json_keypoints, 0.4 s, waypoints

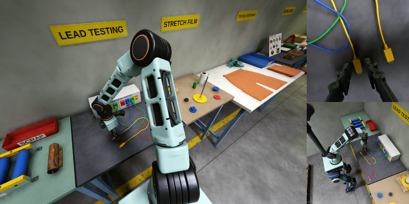R 449 85 37, 0 0 -100, -99 -17 0, 33. Base. Camera -10 90 683, 62 -40 -68, -54 -84 0
{"arm": {"points": [449.7, 84.7, 157.2, 475.4, 89.2, 37.1, 423.2, 80.3, 37.3]}, "base": [0.0, 0.0, 0.000]}

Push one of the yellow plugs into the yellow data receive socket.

{"arm": {"points": [449.6, 84.5, 144.9, 475.5, 88.8, 24.8, 423.2, 80.2, 24.9]}, "base": [0.1, 0.0, 0.000]}
